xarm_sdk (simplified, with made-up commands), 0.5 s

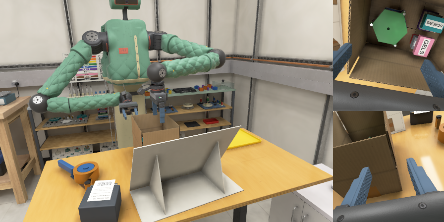R 548 -83 176, 95 1 -31, 1 -100 0, 57. L 802 13 243, 0 0 -100, -100 -1 0, 110. Base. Camera 1733 -239 570, -91 29 -30, 31 95 -3
right.set_servo_cartesian([547.8, -82.6, 175.7, -179.8, -71.9, 0.2])
right.set_gripper_position(438)
left.set_servo_cartesian([802.2, 12.7, 243.3, 179.7, 0.2, -89.5])
left.set_gripper_position(850)
base.move(0.0, 0.0, 0.0)

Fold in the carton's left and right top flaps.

right.set_servo_cartesian([582.5, 21.1, 168.0, -179.7, -71.9, 0.1])
left.set_servo_cartesian([827.7, 24.3, 185.8, 179.9, 0.2, -89.3])
base.move(-0.1, 0.0, 0.0)
